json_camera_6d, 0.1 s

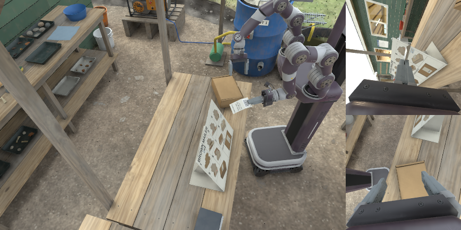R 425 -273 1580, 6 94 33, -99 10 -10, 94. L 444 -74 1404, -96 25 8, 22 61 76, 0. Base. Camera 1288, -8 -64 -76
{"right": {"position": [0.425, -0.273, 1.580], "rotation": [0.127, 0.321, -0.938, -0.990, 0.102, -0.099], "gripper": 0.094}, "left": {"position": [0.444, -0.074, 1.404], "rotation": [-0.146, -0.750, 0.646, 0.222, 0.611, 0.760], "gripper": 0.000}, "base": [0.000, 0.000, 0.000]}

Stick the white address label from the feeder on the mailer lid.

{"right": {"position": [0.421, -0.274, 1.584], "rotation": [0.125, 0.319, -0.939, -0.990, 0.104, -0.096], "gripper": 0.094}, "left": {"position": [0.441, -0.075, 1.406], "rotation": [-0.144, -0.748, 0.648, 0.227, 0.612, 0.758], "gripper": 0.000}, "base": [-0.010, -0.037, 0.006]}
